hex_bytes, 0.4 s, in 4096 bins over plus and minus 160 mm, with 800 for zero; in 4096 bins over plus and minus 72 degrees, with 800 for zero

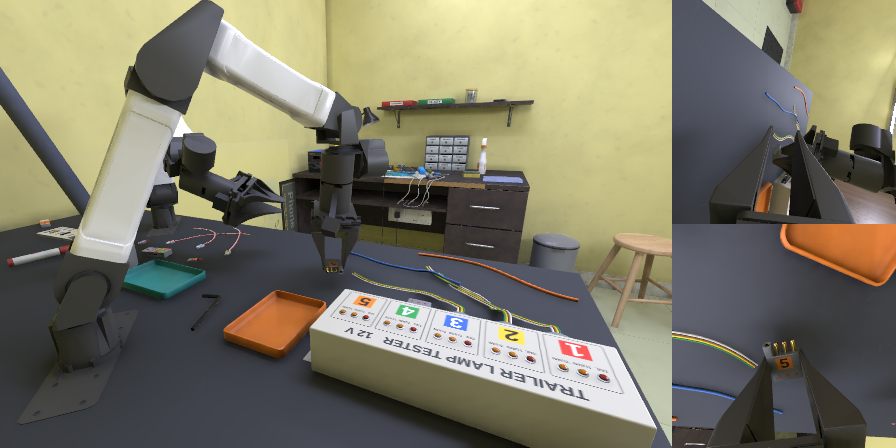R -9 240 534, -8 99 13, -99 -7 -9, 32. L -132 167 697, 90 43 -1, 41 -88 -23, 25. Camera 279, -1 30 96, 100 2 0

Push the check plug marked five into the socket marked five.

7118ED7EB7E97D19D8B4B64B6947157508A884FAB4
